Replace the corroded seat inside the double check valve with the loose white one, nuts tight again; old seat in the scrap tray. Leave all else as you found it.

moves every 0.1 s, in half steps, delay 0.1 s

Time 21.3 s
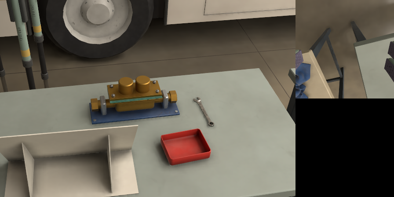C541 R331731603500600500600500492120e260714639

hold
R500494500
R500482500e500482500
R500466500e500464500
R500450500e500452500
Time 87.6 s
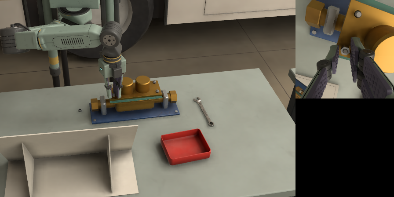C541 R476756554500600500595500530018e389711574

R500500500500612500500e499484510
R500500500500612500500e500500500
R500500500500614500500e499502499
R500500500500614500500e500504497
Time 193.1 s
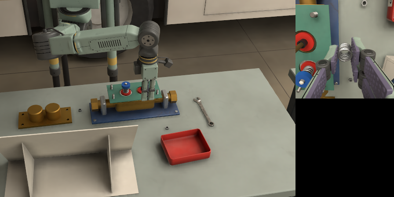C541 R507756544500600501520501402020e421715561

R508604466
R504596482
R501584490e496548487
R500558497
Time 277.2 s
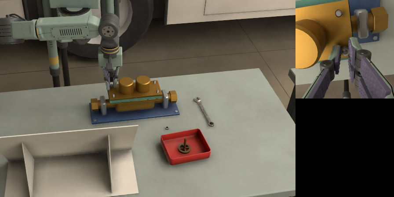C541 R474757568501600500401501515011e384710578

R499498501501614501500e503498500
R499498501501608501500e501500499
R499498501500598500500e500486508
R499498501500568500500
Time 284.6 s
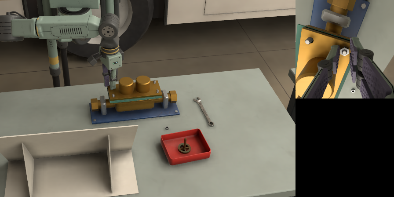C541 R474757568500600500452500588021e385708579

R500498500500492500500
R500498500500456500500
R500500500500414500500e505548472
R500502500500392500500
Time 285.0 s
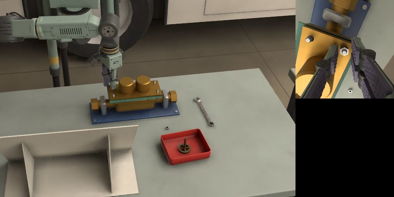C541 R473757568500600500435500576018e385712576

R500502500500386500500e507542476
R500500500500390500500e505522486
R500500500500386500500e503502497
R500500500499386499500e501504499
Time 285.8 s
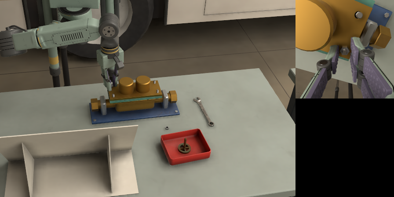C541 R474757568500600500427500432018e386718573

R500500500500388500500e501496501
R500500500500386500500e503504497
R500500500500388500500e500500500
R500500500500388500500e500506497
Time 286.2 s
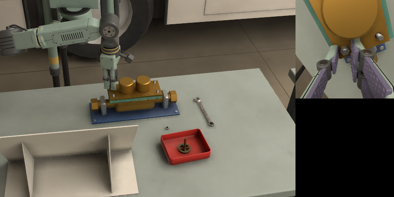C541 R474757568500600500497500400018e386718573

R500500500500386500500e501502499
R500500500500386500500e500500500
R499500499500386500500e497496503
R500500500500388500500e499496501
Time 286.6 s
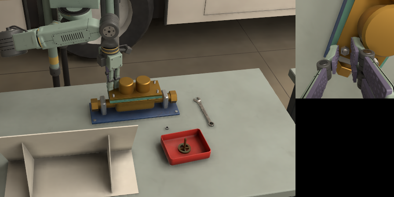C541 R474757568500600500571500429018e386718573

R500500500500388500500e499496501
R500500500500386500500e501504499
R500500500500388500500e500500500
R500500500500388500500e501504499
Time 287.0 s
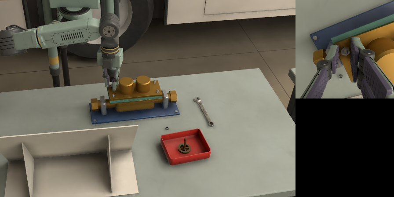C541 R474757568500600500600500501018e386718573

R500500500500386500500e500500500
R500500500500388500500e499494504
R500500500500396500489e501502499
R500500500500432500500
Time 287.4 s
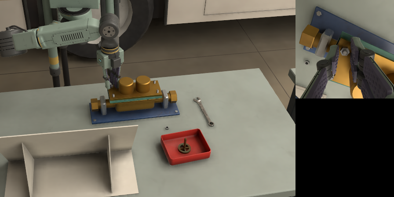C541 R473757568500600500568500573018e386718573

R500500500500472500500
hold
hold
hold
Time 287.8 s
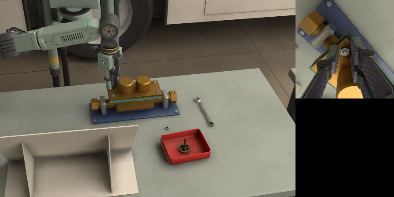C541 R473757568500600500551500586018e386720572

hold
hold
hold
R500500500500542500500
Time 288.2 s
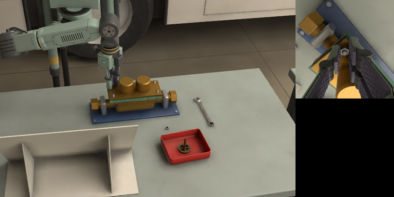C541 R473757568500600500551500586012e386720572

R500500500500584500500
R500500500500606500500e491440533
R500500500500606500500e493458524
R500500500500608500500e497476514
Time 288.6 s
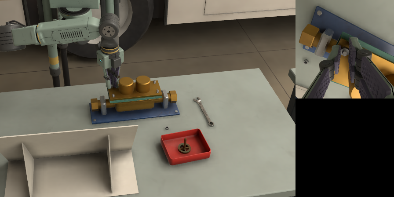C541 R474757568500600500589500545012e385711577

R499500499500608500500e500498503
R499500499500606500500e500496503
R499500499500606500500e500500500
R499500499500608500500e500498500
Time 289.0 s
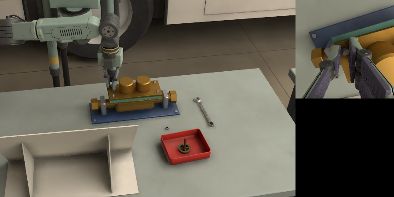C541 R474757568500600500596500471012e385710578

R499500499500606500500e499494504
R499500499500606500500e501498501
R499500499499608501500e501508496
R499500499500606503500e500502497
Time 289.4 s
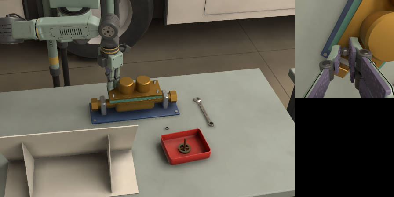C541 R474757568501600500549500413012e385710577

R497500500501608501500e501502499
R497500500500608500500e497496503
R497500500500606500500e499498501
R497500500500608500500e501498501
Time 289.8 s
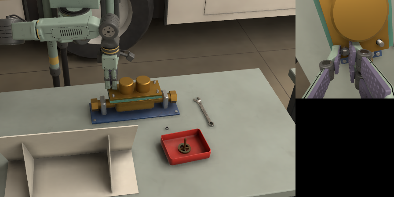C541 R474757568501600500475500403012e385710578

R497500500501606501500e501502499
R499500501501606501500e503504497
R499500501501606501500e501506496
R499500501499606501500e500496503
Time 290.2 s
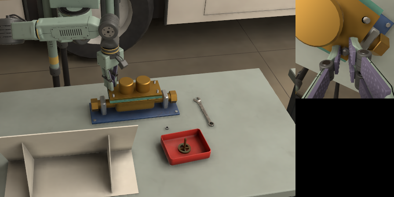C541 R474757567501600500415501447012e385710577

R499500501500606500500e500500500
R499500501501602501500e499492504
R499500501501594501500e501500499
R499500501500562500500e500506497
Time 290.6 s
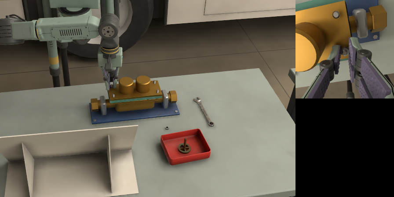C541 R474757567500600500402500518012e385709578

R499500501500532500510
R499500501500510500506
hold
hold
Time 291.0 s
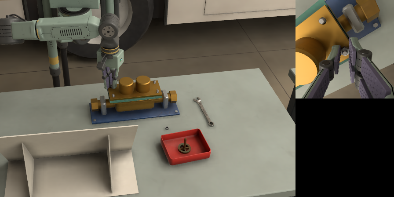C541 R474757568500600500408500538018e384710578

hold
hold
R500482500
R501462499
R508440494500494500500
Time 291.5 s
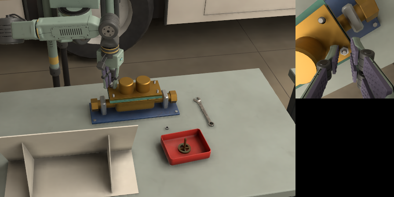C541 R474755568500600500408500538018e385708578

R520430488501484501500
R539438480500468500500
R560454469500452500500e571502458
R580480458500436500500
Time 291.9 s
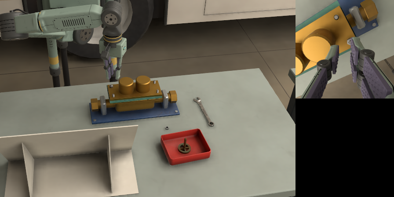C541 R479742565500600500403500523018e395705574

R594502449500426500503
R600522446500422500500
R598536448499420499500
R593548450499422499500
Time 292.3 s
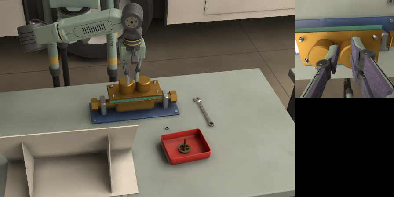C541 R498743554500600501404500471021e416711563

R590558451499422499500
R587568453499420499500
R580578458497420497500e568530488
R566586464497424497500e554532491
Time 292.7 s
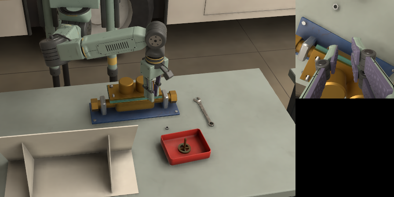C541 R516755545499600501434501425021e433720559

R555592469497430497500e544542489
R538588478499450499500e527548490
R520570488499474499500
R507540496499490499500
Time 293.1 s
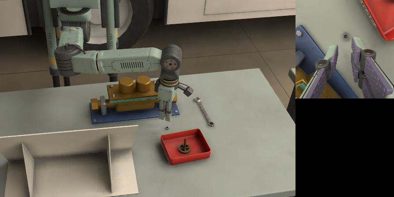C541 R526772539499600501470501404021e440728557

R501520499
hold
hold
hold
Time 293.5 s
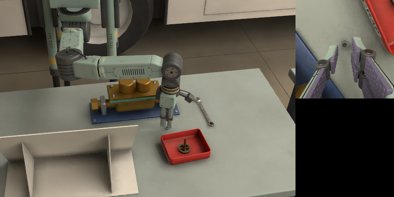C541 R527776539500600500473500404021e439729557

R503514500
R503528500
R500534500
R500526500
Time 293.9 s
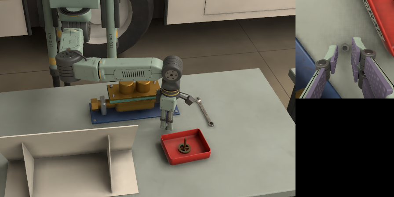C541 R527781539500600500473500404021e439731556

R500514500
R500506500
hold
R500500500500498500486
hold
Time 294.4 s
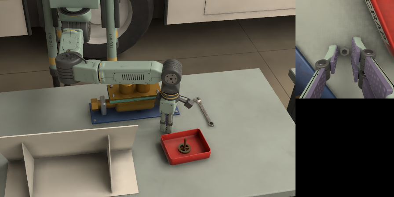C541 R527783539500600500473500404021e439732556

R500500500500500500500
hold
hold
hold
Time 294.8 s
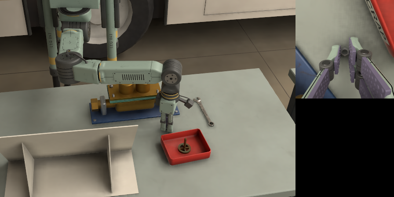C541 R527783539500600500474500404012e439732556

R500500500500500500495
hold
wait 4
R500476500500490500500
R499454501500478500500
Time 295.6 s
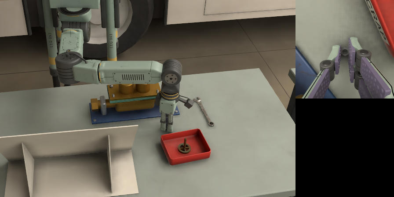C541 R527783539500600500474500403011e439732556

R499440504500452500500
R499442504500428500500
R499442507500414500500
R496444510500410500500e500462508
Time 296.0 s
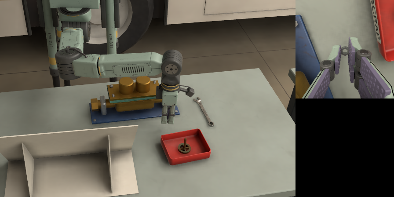C541 R527771540500600500513500401011e440727557

R493446513500410500500e499460510
R492446514500410500500
R493450518500410500500
R492452523500412500500
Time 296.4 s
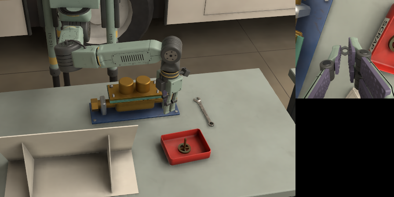C541 R525759542500600500570500428011e439721559

R489454528500410500500e494480506
R485458533500410500500e489468509
R482464538499410501500e485474507
R481470543500410500500
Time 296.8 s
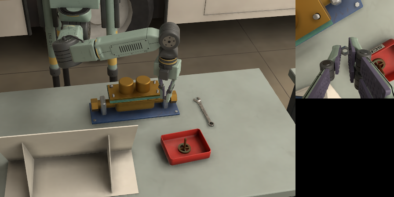C541 R523750549501600500599499485011e437716560

R481482546501414501500e483498500
R480492547501418501500e477484506
R481504543501440501500e477490503
R486512534501466501500e484502499
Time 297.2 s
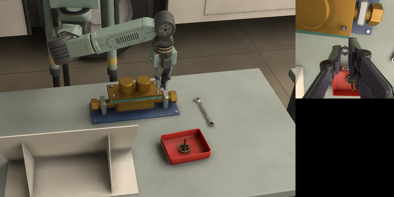C541 R519747558500600499590500543011e432714561

R492514520501484501500
hold
R499502501500498500500
R500500500
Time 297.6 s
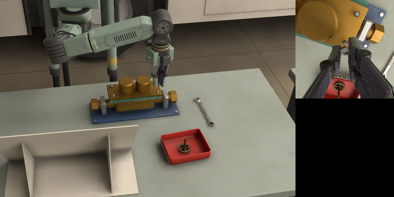C541 R517749562500600500585500552011e431715561

hold
hold
R500512500
R500526500
R499532499
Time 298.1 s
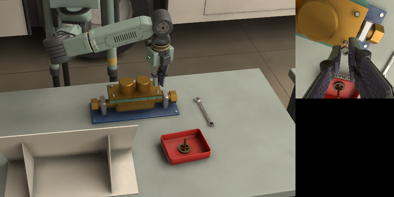C541 R517750562500600500585500553011e431716560

R500528500
R500522500
R500518500500508500500
R499510499500544500500
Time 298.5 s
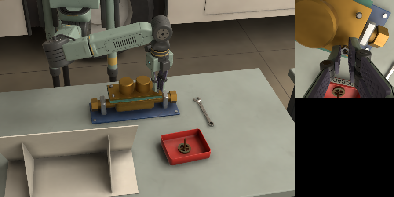C541 R517756562500600500585500552011e430718559

R500504500500582500500
R500504500500604500500
R500504500500610500500
R500504500500608500500
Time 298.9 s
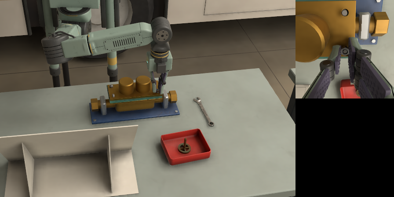C541 R517756562500600500600500497011e428713561

R500504500500608500500e494482509
R500504500500610500500e497494503
R500504500500612500500e497494503
R500502500500610500500e497500500
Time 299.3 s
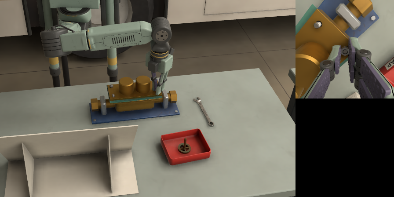C541 R517756562500600500570500428011e428710563

R499502499500610500500
R499502499500610500500e500506497
R499502499500612500500
R499502499500612500500e503512494
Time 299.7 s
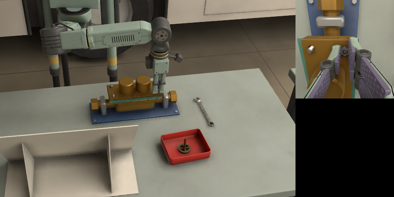C541 R517756562500600500500500400011e428710563

R499502499500610500500
R499502499500608500500e501504499
R499502499500610500500e500500500
R499502499501612501500e501498501
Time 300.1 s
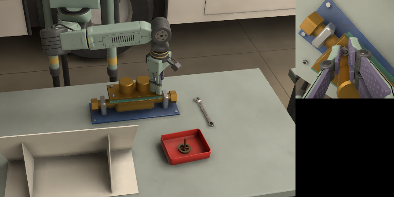C541 R517756562501600500429500429011e428710563

R499502499501610501500e501502499
R499502499501608501500e501502499
R499502499500610500500e500506497
R497502500499610501500e500496503
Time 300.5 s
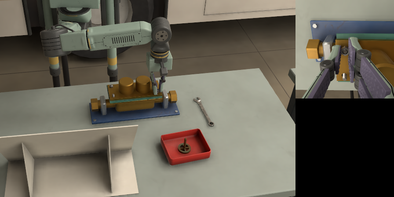C541 R517756562501600500400501500011e428710563

R497502500501608501500e501504499
R497502500501610501500e499496501
R497502500501602501500
R497502500499566501500
